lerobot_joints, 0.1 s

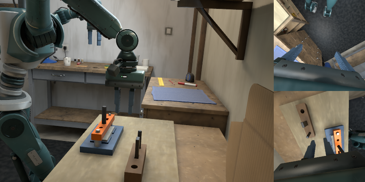R joints 22 129 -65 102 -53 53 101, 198 -615 185, 0 1 -100, -75 66 0, 28. L joints 111 28 -85 100 -69 101 -105, 409 80 351, 0 0 -100, 0 100 0, 110. Torso joints 438. Base. Camera -165 -1198 409, 56 80 -23, 83 -56 5
{"right_j1.pos": 21.5, "right_j2.pos": 129.1, "right_j3.pos": -64.6, "right_j4.pos": 102.2, "right_j5.pos": -53.1, "right_j6.pos": 52.6, "right_j7.pos": 101.4, "right_grip.pos": 26, "left_j1.pos": 110.8, "left_j2.pos": 28.2, "left_j3.pos": -85.0, "left_j4.pos": 100.1, "left_j5.pos": -69.0, "left_j6.pos": 100.9, "left_j7.pos": -105.2, "left_grip.pos": 100, "t1.pos": 438.2, "forward.pos": 0.0, "left.pos": 0.0, "turn_left.pos": 0.0}

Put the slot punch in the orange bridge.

{"right_j1.pos": 21.0, "right_j2.pos": 121.8, "right_j3.pos": -65.7, "right_j4.pos": 88.8, "right_j5.pos": -52.4, "right_j6.pos": 55.5, "right_j7.pos": 94.4, "right_grip.pos": 26, "left_j1.pos": 110.8, "left_j2.pos": 28.2, "left_j3.pos": -85.0, "left_j4.pos": 100.0, "left_j5.pos": -69.0, "left_j6.pos": 100.9, "left_j7.pos": -105.2, "left_grip.pos": 100, "t1.pos": 438.2, "forward.pos": 0.0, "left.pos": 0.0, "turn_left.pos": 0.0}
